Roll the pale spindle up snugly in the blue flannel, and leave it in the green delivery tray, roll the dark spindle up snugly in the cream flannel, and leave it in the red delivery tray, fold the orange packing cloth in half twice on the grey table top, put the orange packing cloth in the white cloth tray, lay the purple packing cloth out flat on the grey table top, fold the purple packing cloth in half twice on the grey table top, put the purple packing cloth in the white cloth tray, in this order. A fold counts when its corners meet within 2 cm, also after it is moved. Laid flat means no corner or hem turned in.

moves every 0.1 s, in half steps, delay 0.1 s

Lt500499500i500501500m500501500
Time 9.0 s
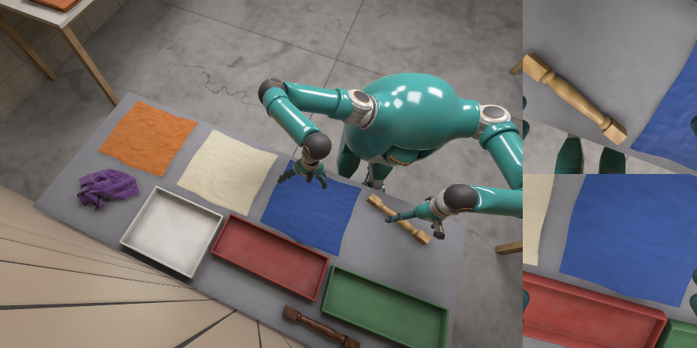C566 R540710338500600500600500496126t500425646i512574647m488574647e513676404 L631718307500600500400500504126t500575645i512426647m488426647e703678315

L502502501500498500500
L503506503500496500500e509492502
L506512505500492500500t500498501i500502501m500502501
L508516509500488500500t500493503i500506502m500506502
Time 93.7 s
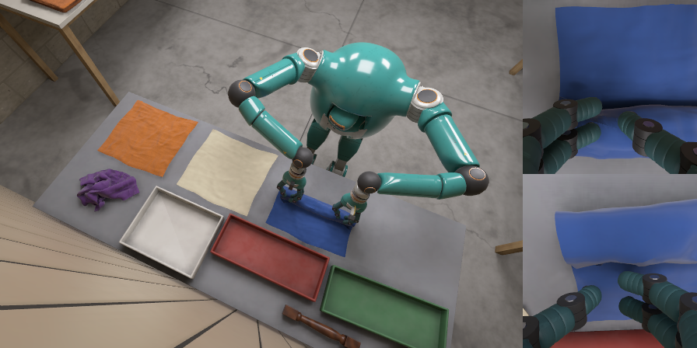C566 R533759344490597476592500460013t500485645i512515646m488515647e488681407 L586756320489597476408500540013t500515645i512485647m488485646e666689333

R504500508 L504504508
R506502512 L504506511
R506504515 L506510512
R504506514 L506514512
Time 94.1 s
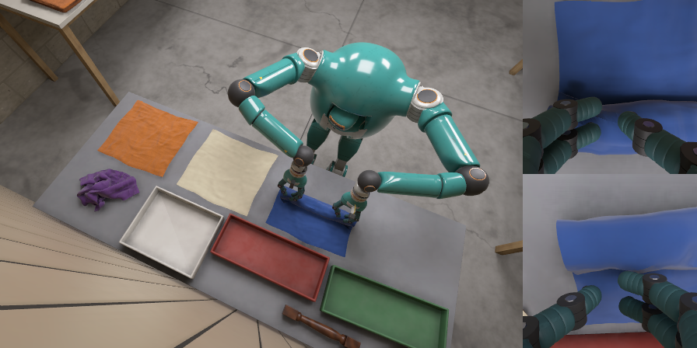C566 R534759346490597476592500460013t500485645i512515646m488515647e488681408 L587757322489596476408500540013t500515645i512485647m488485646e667689333

R505508509 L504516508501500498500
R503512505 L502516504
R502516501 L499516502
R500514500 L499514502
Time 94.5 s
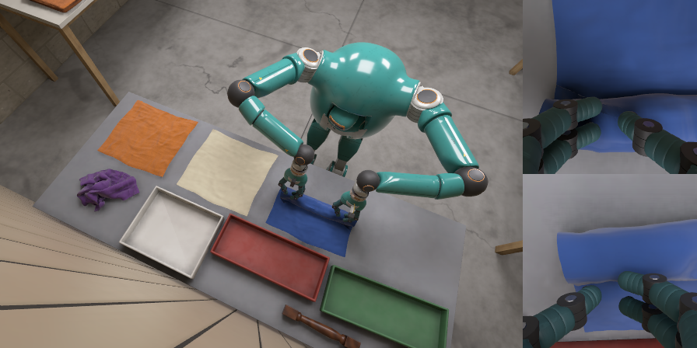C566 R534762348490597476592500460013t500485645i512515646m488515647e487682408 L588760324490597477408500540013t500515645i512485647m488485646e667691333

R498510499 L500510500
R498506499
hold
hold
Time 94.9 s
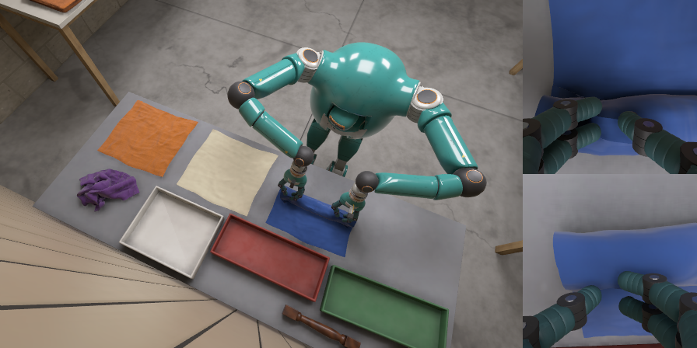C566 R534763347490597476592500460013t500485645i512514646m488515647e487683407 L588762324490597477408500540013t500515645i512485647m488486646e667692332

hold
Ri500500501
R500502500 L500502500
L500504500
R500504500
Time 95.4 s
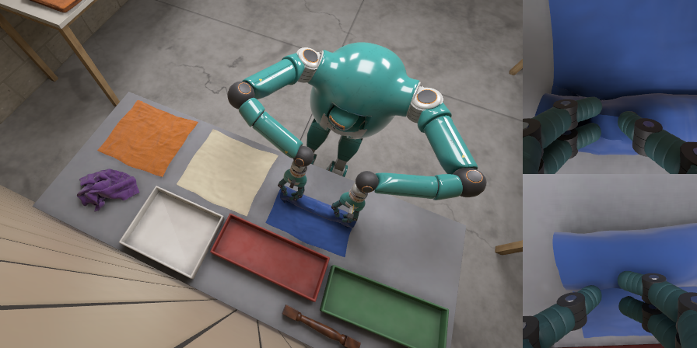C566 R534764347490597476592500460013t500485645i512514647m488515647e487684407 L588762324490597477408500540013t500515645i512485647m488486646e667692332

L498502499
L498504499
R500504500
Ri500501500 L501502498
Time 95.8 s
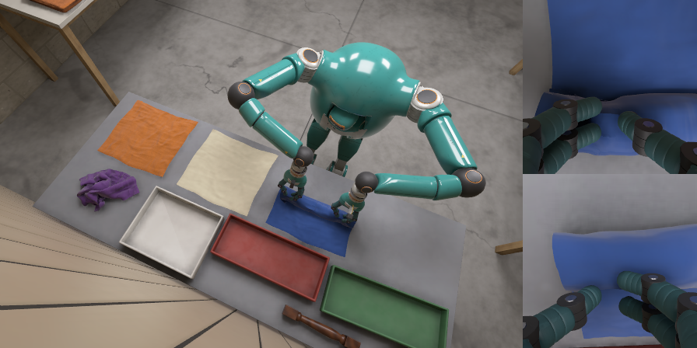C566 R534764347490597476592500460012t500485645i512514647m488515647e487684407 L587763324490597477408500540012t500515645i512485647m488486646e666693332

L501502498m500499501
hold
L500502500
hold
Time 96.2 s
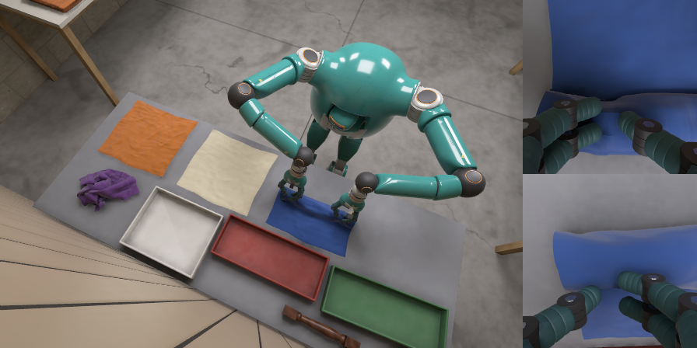C566 R534764347490597476592500460012t500485645i512514647m488515647e487684407 L587763323490597477408500540012t500515645i512485647m488486646e666693332

hold
R500502497 L498502499
R497502495 L498502496m500498501
R496500492i500502500 L498502493
R496500492 L496500492
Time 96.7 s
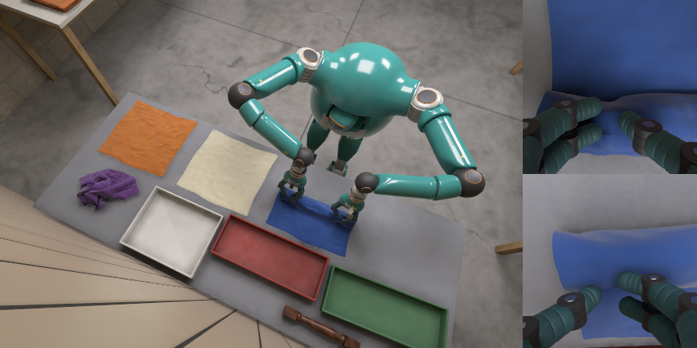C566 R534764347490597477592500460012t500485645i512514646m488515647e487684407 L587763323490597477408500540012t500515645i512485647m488486646e666693332

R496500492 L496500492
R496500492 L496500492
R496502492i500501501 L496502492m500498501
R498502493 L496502492
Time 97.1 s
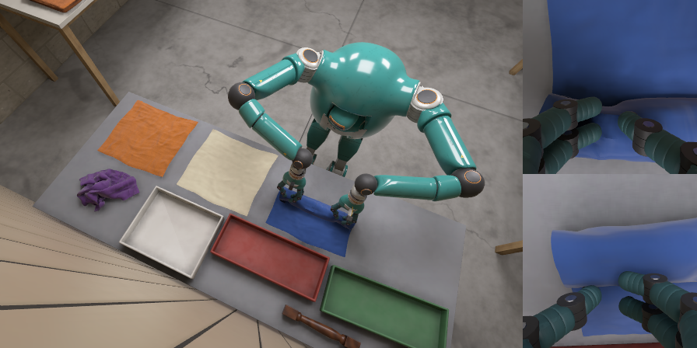C566 R533764345490597477592500460013t500485645i512515646m488515647e488684407 L587763322490597477408500540012t500515645i512485647m488486647e666693332

R498502493 L496502492m500497501
R496502492 L496502492
R496502492 L496502492
R496502492 L496502492
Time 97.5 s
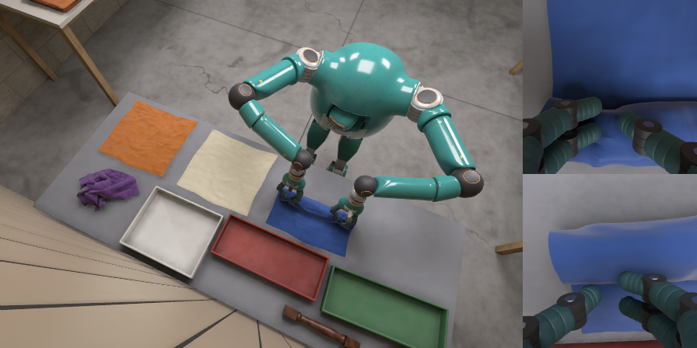C566 R533764344490597476592500460013t500485645i512514646m488515647e488685406 L586763320490597477408500540012t500515645i512485647m488486647e665693332

R496504492 L496502492
R498504493 L496504492
R498504493 L498504493
R496504492 L498504493
